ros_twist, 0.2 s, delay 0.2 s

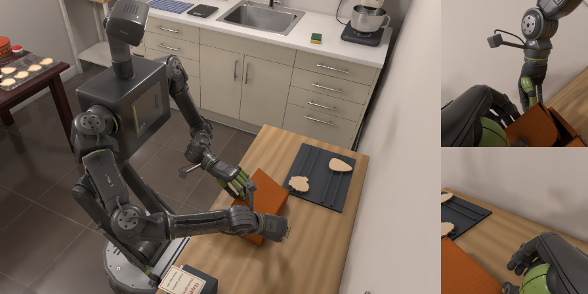R 616 -86 83, -13 53 -84, 97 25 0, 17, tips 16 32 124, 21 63 125, 4 64 125, -13 65 121, -27 67 109. L 481 -56 117, 68 -13 -73, -70 20 -69, 26, tips 15 -26 124, 21 -67 125, 4 -67 124, -13 -64 122, -28 -66 109. Base. Camera 724 -776 1012, -30 68 -66, 90 43 3

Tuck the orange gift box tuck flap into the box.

right_twist: {linear: {x: 0.000, y: 0.000, z: 0.000}, angular: {x: 0.00, y: 0.00, z: 0.00}}
right_gripper: {position: 0.027}
right_thumb: {thumb_x: -0.001, thumb_y: -0.005, thumb_z: -0.001}
right_index: {index_x: 0.000, index_y: 0.000, index_z: 0.000}
right_middle: {middle_x: 0.000, middle_y: 0.000, middle_z: 0.000}
right_ring: {ring_x: 0.000, ring_y: 0.000, ring_z: 0.000}
right_little: {little_x: 0.000, little_y: 0.000, little_z: 0.000}
left_twist: {linear: {x: -0.008, y: 0.002, z: -0.019}, angular: {x: -0.05, y: -0.21, z: 0.04}}
left_gripper: {position: 0.011}
left_thumb: {thumb_x: 0.000, thumb_y: 0.000, thumb_z: 0.000}
left_index: {index_x: 0.000, index_y: 0.000, index_z: 0.000}
left_middle: {middle_x: 0.000, middle_y: 0.000, middle_z: 0.000}
left_ring: {ring_x: 0.000, ring_y: 0.000, ring_z: 0.000}
left_little: {little_x: 0.000, little_y: 0.000, little_z: 0.000}
cmd_vel: {linear: {x: 0.000, y: 0.000}, angular: {z: 0.00}}
